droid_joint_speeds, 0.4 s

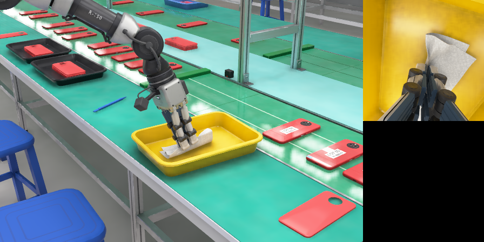R joints -16 90 32 -9 39 -20, 744 183 790, 35 0 -94, -63 74 -23, 2. Torso joints 127. Camera 919 -839 1303, -16 90 -41, 98 17 -1

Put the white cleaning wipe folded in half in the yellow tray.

[0.00, 0.04, -0.09, -0.04, 0.06, 0.03, 0.88, 0.000]
